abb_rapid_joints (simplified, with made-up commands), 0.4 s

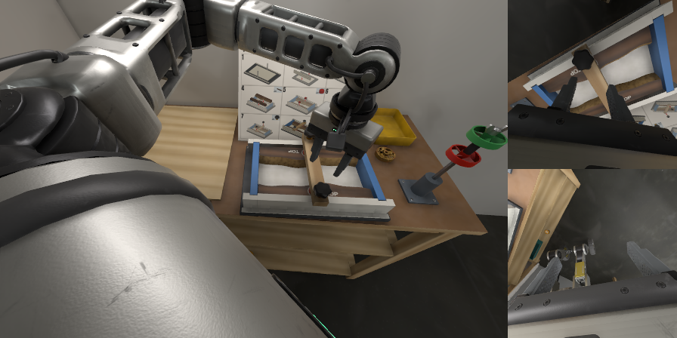R joints -27 126 32 117 -61 77 -138, 371 -282 262, 0 0 -100, 0 -100 0, 110. L joints 97 40 -99 112 -87 84 -107, 399 135 158, 0 0 -100, -2 100 0, 50. Torso joints 419. Base. Head 45 52. Camera 93 53 485, 43 44 -79, 71 -70 0
T_ROB_R: MoveAbsJ [-27.0,126.0,32.5,116.9,-61.3,76.5,-138.2], v10, fine, tool0;
T_ROB_R: g_MoveTo 110.0;
T_ROB_L: MoveAbsJ [97.0,40.3,-99.4,112.3,-86.9,83.6,-107.5], v10, fine, tool0;
T_ROB_L: g_MoveTo 49.8;
Set_torso [418.7];
Set_base [0.0,0.0,0.0];
Set_head [45.3,51.8];

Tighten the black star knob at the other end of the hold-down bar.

T_ROB_L: MoveAbsJ [98.6,41.6,-101.4,108.9,-85.7,82.7,-61.7], v60, fine, tool0;
